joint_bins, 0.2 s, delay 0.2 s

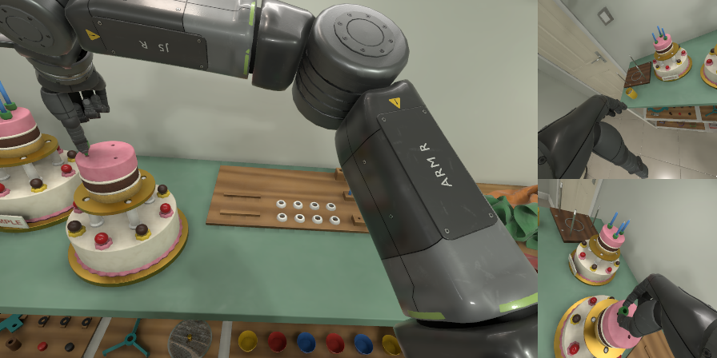R joints 129 15 -102 74 -92 76 -119, 614 -29 249, 0 0 -100, 100 -1 0, 5, tips 16 32 124, 16 60 125, 7 45 64, -10 42 57, -22 41 52. L joints 149 65 -98 94 96 -94 28, 462 373 355, 0 0 -100, -100 0 0, 96, tips 15 12 123, 21 -106 124, 4 -106 125, -13 -107 122, -28 -104 102. Torso joints 196. Base. Head -35 30. Camera 141 -50 475, 63 -50 -59, -57 -82 8

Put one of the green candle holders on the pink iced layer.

127 129 127 131 127 127 130 0 128 128 128 128 128 128 128 128 128 128 128 128 128 128 128 128 128 128 128 128 128 128 255 128 128 128 128 128 128 128 128 128 128 128 128 128 128 128 128 128 128 128 128 128
